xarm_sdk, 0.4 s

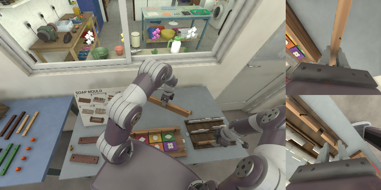R 406 -273 100, 0 0 -100, -100 0 0, 30. L 489 112 165, -1 0 -100, 100 1 -1, 24. Base. Camera 11 37 836, 55 29 -78, 47 -88 0
right.set_servo_cartesian([406.4, -273.0, 100.4, 180.0, 0.0, -90.0])
right.set_gripper_position(267)
left.set_servo_cartesian([488.9, 111.8, 165.2, -179.5, 0.1, 90.5])
left.set_gripper_position(213)
base.move(0.0, 0.0, 0.0)

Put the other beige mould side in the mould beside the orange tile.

right.set_servo_cartesian([405.8, -272.6, 100.7, 180.0, -0.1, -90.0])
left.set_servo_cartesian([487.7, 111.6, 166.6, -179.6, 0.1, 90.5])
left.set_gripper_position(4)
base.move(-13.7, -52.5, 5.0)
